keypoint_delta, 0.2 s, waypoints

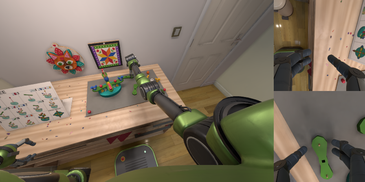R -51 664 724, 0 100 0, 1 0 -100, 59, tips 0 -38 146, 12 37 147, -12 37 147. L -578 597 40, -6 97 25, -22 -26 94, 39, tips 0 29 146, 12 -27 146, -12 -27 146. Base. Camera 718, 0 80 60, 100 0 0

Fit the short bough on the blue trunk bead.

R500516499498499507499500498t500500500i500500500 L500500500499499505501501496t500500499i500500500m500500500 B500500500
